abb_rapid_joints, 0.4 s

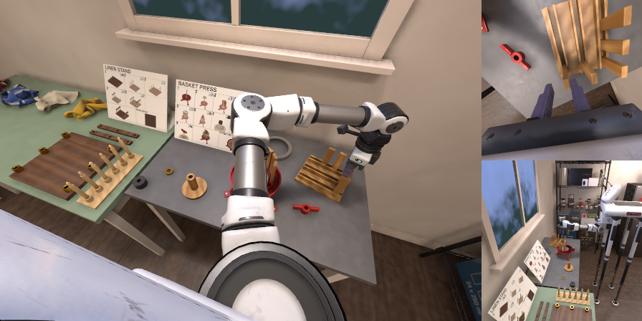R joints -25 97 94 97 83 85 37, 727 -208 178, 0 1 -100, 95 -31 -1, 30. Torso joints 686. Base. Camera 242 25 692, 60 21 -77, 33 -94 0
MoveAbsJ [-25.1,97.3,94.2,96.7,83.1,85.4,36.9], vmax, fine, tool0;
g_MoveTo 30.0;
Set_torso [685.6];
Set_base [0.0,0.0,0.0];

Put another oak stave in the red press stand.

MoveAbsJ [-22.5,95.7,95.8,95.3,84.8,83.5,34.9], vmax, fine, tool0;
